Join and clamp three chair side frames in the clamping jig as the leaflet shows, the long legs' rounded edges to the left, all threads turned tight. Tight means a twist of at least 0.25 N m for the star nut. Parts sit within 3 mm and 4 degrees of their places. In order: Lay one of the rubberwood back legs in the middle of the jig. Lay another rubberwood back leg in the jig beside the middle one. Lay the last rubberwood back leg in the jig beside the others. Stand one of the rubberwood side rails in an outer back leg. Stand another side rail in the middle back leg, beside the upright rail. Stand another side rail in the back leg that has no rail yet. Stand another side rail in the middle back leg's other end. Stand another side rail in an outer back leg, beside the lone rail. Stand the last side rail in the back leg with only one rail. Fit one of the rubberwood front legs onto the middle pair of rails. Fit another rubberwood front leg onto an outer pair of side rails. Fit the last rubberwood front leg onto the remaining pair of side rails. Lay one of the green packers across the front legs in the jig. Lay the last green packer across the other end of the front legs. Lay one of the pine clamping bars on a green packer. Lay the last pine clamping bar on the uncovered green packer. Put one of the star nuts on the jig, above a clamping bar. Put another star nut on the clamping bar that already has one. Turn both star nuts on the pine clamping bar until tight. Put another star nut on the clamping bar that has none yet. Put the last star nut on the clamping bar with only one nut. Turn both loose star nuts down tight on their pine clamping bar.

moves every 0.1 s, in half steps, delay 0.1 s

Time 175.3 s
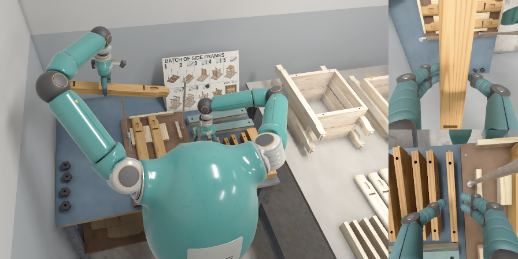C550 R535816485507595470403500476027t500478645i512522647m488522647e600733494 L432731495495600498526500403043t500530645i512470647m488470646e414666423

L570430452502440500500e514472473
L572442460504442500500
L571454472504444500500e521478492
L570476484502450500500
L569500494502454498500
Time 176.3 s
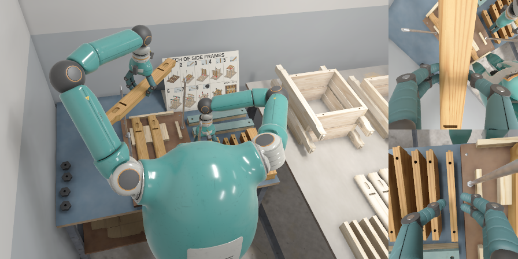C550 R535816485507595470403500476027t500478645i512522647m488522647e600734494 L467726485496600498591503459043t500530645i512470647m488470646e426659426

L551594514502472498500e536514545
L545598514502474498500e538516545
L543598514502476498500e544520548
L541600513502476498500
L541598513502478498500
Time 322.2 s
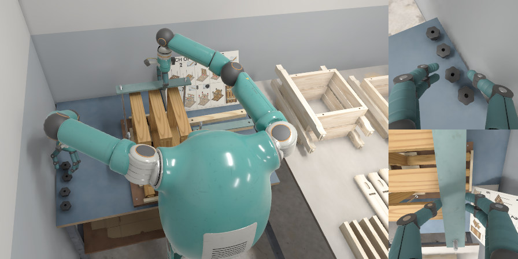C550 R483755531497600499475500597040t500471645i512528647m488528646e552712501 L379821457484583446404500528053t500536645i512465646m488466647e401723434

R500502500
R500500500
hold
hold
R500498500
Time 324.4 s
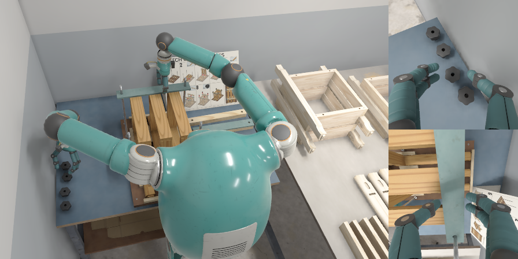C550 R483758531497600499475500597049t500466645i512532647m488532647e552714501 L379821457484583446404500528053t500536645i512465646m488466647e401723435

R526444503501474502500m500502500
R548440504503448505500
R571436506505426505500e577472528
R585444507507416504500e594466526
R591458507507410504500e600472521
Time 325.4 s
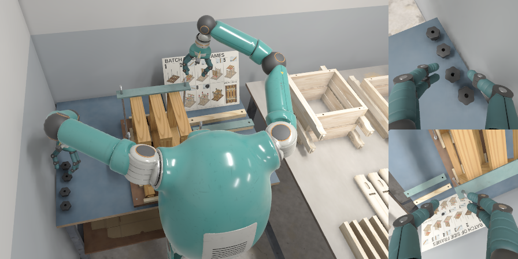C550 R520739532490599502401490504053t500464645i512534647m488535647e591703508 L379821457484583446404500528053t500536645i512465646m488466647e401723434

R568562501505436495500e567538496
R555574502505436495500
R547592504504432493500
R540596506503432495500
R535598507503432495500
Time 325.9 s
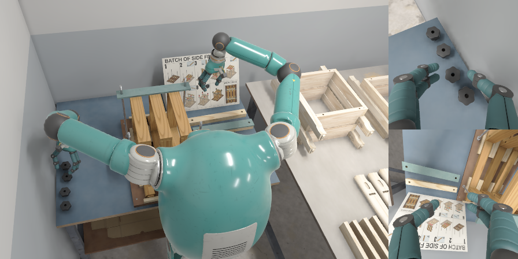C550 R537759533493600501417495444053t500464645i512534647m488535647e609714507 L379821457484583446404500528053t500536645i512465646m488466647e401723435

R531600508503430495500
R529600507503430497500
R527602507503432497500
R527602509503432497500
R525602508503432497500
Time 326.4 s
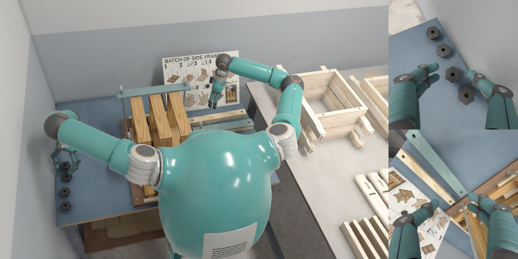C550 R546786535497600500467499405053t500464645i512534647m488535647e616728506 L379821457484583446404500528053t500536645i512465646m488466647e401722434

R523602508501434496500
R519596507500440498500
R517590506500448498500
R511574505502468499500
R503554503502486500500
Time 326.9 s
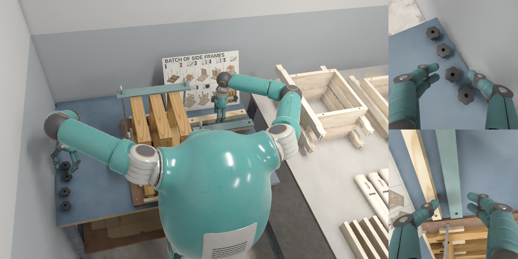C550 R551814536500600499522500403053t500464645i512534647m488535647e617741503 L379821457484583446404500528053t500536645i512465646m488466647e401723434

R502530500
hold
R500500500500500500500
R500500500
R500504500
R500522498
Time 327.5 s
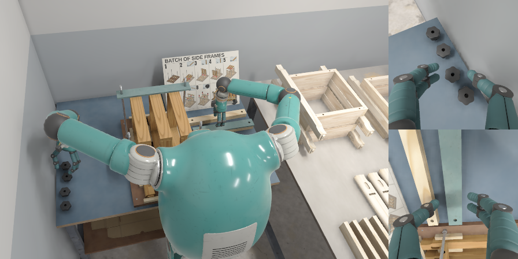C550 R552818537499600500525500403053t500464645i512534647m488535647e617743503 L379821457484583446404500528053t500536645i512465646m488466647e401722434

R502540499500500498500
R502548499
R500544500
R500544500
R498538500t500504500i500496500m500496500
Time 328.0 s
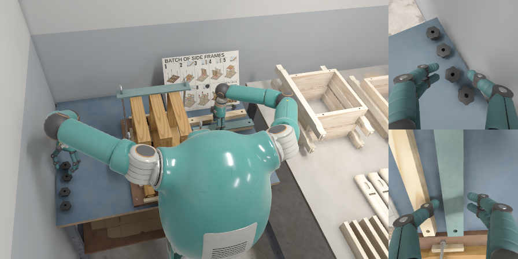C550 R552828536500600500525500403053t500464645i512534647m488535647e615748502 L379821457484583446404500528053t500536645i512465646m488466647e401723435

R500524500t500505500i500495500m500495500
Ri500495500m500495500
R500502500t500505500i500495500m500495500
R500502500t500505500i500495500m500495500
Rt500501500i500499500m500499500
R500502500t500509498i500493498m500493498
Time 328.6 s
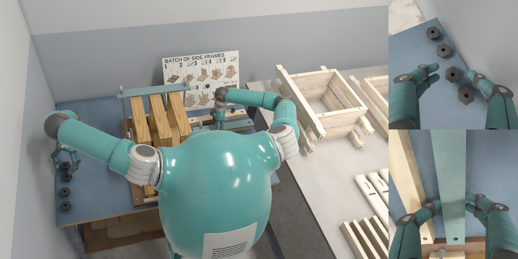C550 R552833536500600500525500403043t500469646i512529647m488529647e614751501 L379821457484583446404500528053t500536645i512465646m488466647e401722434

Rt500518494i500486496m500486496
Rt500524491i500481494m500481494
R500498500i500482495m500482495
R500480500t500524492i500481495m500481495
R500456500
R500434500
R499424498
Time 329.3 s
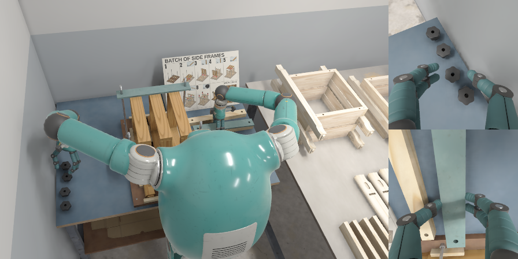C550 R552828536500600500525500403040t500471645i512528646m488528646e615749502 L379821457484583446404500528053t500536645i512465646m488466647e401722434

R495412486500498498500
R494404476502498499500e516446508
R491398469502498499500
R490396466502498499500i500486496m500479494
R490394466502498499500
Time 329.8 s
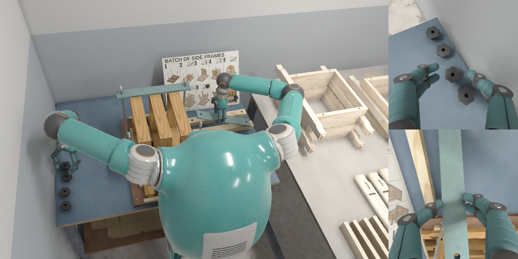C550 R551805532501600502526502403037t500473645i512525646m488529647e619737504 L379821457484583446404500528053t500536645i512465646m488466647e401723435

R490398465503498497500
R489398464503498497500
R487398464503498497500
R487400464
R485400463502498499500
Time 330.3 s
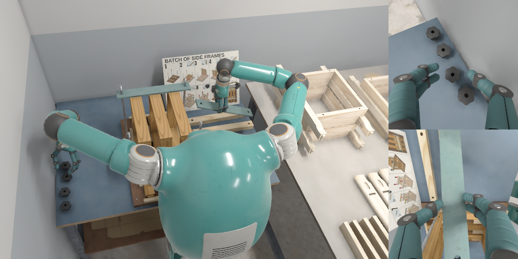C550 R547776523502600505527504404037t500473645i512525646m488529647e619723505 L379821457484583446404500528053t500536645i512465646m488466647e401722434

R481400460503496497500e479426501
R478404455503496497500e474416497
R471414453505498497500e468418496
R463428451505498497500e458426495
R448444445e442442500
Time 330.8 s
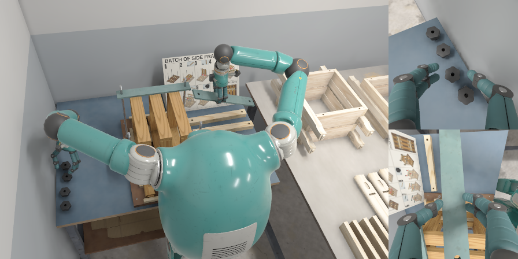C550 R541748510504599509530508405037t500473645i512525646m488529647e611700505 L379821457484583446404500528053t500536645i512465646m488466647e401723435

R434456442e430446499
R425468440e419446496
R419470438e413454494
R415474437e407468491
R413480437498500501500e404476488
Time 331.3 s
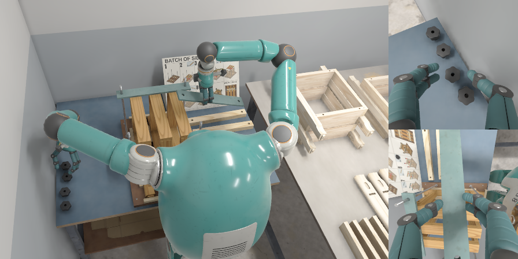C550 R521738494505599510530508405037t500473645i512525646m488529647e589688503 L379821457484583446404500528053t500536645i512465646m488466647e401723435

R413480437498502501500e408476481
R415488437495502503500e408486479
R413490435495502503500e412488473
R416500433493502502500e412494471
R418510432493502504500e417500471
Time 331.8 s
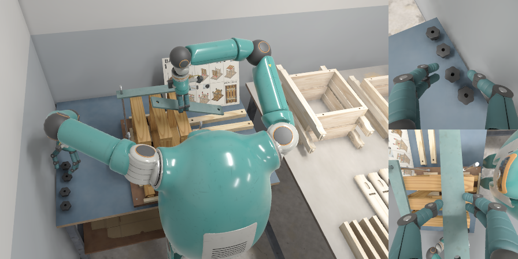C550 R500734479504600507529506404037t500473645i512525646m488529647e568684498 L379821457484583446404500528053t500536645i512465646m488466647e401722434

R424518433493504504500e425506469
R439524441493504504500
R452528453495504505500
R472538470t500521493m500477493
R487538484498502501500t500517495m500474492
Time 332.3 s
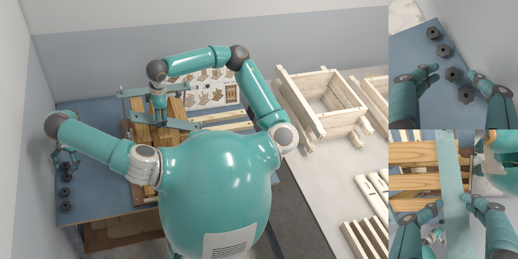C550 R482739462501600501526501403033t500475644i512516644m488532648e550686491 L379821457484583446404500528053t500536645i512465646m488466647e401723435

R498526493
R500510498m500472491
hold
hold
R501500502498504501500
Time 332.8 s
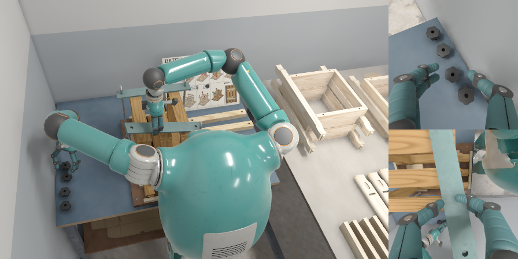C550 R480745460500600501526501404031t500474644i512511642m488533648e547689491 L379821457484583446404500528053t500536645i512465646m488466647e401722434

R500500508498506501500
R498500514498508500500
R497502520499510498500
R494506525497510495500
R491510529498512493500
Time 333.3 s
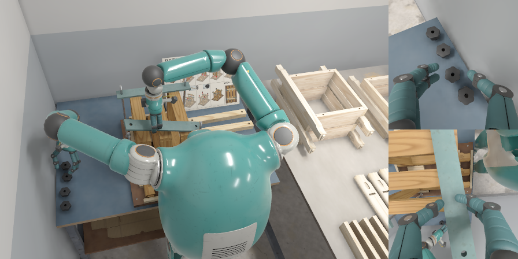C550 R479745464501600501522500402030t500474644i512511642m488532647e548689491 L379821457484583446404500528053t500536645i512465646m488466647e401723434

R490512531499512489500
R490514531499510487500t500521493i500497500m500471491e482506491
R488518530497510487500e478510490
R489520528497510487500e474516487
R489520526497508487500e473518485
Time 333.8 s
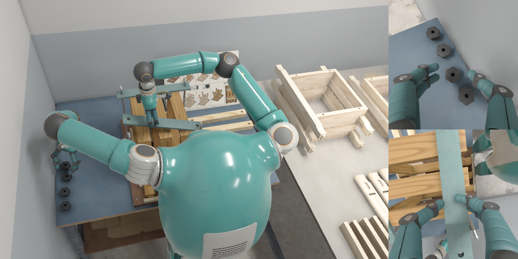C550 R476749472512599498513496401029t500475645i512509642m488532647e543692490 L379821457484583446404500528053t500536645i512465646m488466647e401723435

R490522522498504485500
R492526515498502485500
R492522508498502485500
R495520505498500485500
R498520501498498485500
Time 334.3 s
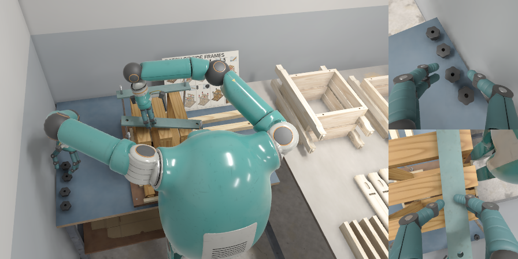C550 R475755476526596494508492401028t500475645i512509642m488532647e535698485 L379821457484583446404500528053t500536645i512465646m488466647e401723435

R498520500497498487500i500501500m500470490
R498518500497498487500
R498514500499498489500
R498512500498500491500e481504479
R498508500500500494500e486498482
